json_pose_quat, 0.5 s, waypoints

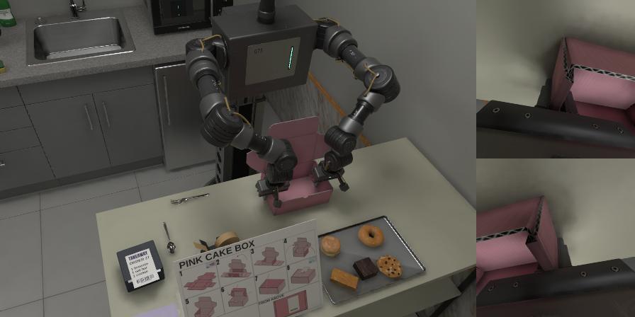R 453 -136 22, -28 3 -96, -8 -100 0, 9. L 473 79 30, -29 2 -96, -9 -100 0, 16. Base. Camera 1263 -663 1194, -63 31 -71, 39 92 5
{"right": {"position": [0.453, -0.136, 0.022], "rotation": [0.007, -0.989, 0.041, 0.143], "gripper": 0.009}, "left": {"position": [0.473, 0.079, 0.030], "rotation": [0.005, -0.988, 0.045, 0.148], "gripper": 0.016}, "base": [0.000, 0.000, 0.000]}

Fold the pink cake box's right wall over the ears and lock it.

{"right": {"position": [0.453, -0.137, 0.019], "rotation": [0.008, -0.988, 0.046, 0.149], "gripper": 0.000}, "left": {"position": [0.473, 0.081, 0.029], "rotation": [0.007, -0.987, 0.044, 0.152], "gripper": 0.006}}
